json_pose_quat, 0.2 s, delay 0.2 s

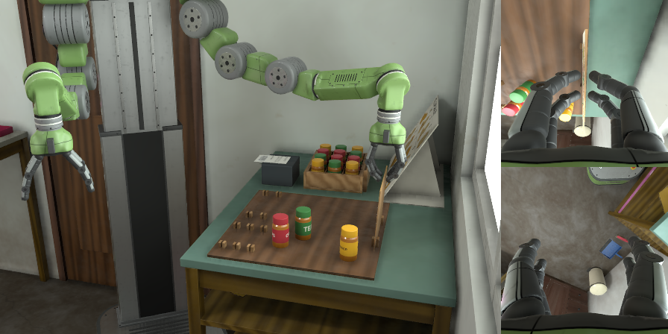R 462 -259 1021, 0 0 -100, 0 100 0, 126, tips 18 -74 147, 18 74 147, -18 74 147, -18 -74 147. L 542 573 977, -1 -1 -100, 58 82 -1, 12, tips 18 14 146, 18 -14 147, -18 -13 147, -18 14 147. Base. Camera 1774 -181 1502, -90 28 -33, 30 95 -2
{"right": {"position": [0.462, -0.259, 1.021], "rotation": [0.000, 0.000, -1.000, 0.001], "gripper": 0.126, "thumb": [0.018, -0.074, 0.147], "index": [0.018, 0.074, 0.147], "middle": [-0.018, 0.074, 0.147], "ring": [-0.018, -0.074, 0.147]}, "left": {"position": [0.542, 0.573, 0.977], "rotation": [0.002, -0.303, -0.953, 0.004], "gripper": 0.012, "thumb": [0.018, 0.014, 0.146], "index": [0.018, -0.014, 0.147], "middle": [-0.018, -0.013, 0.147], "ring": [-0.018, 0.014, 0.147]}, "base": [0.000, 0.000, 0.000]}

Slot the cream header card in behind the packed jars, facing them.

{"right": {"position": [0.462, -0.260, 1.021], "rotation": [0.000, 0.000, -1.000, 0.000]}, "left": {"position": [0.543, 0.573, 0.967], "rotation": [0.001, -0.303, -0.953, 0.001], "gripper": 0.000, "thumb": [0.018, 0.007, 0.146], "index": [0.018, -0.005, 0.147], "middle": [-0.018, -0.005, 0.147], "ring": [-0.018, 0.005, 0.147]}}
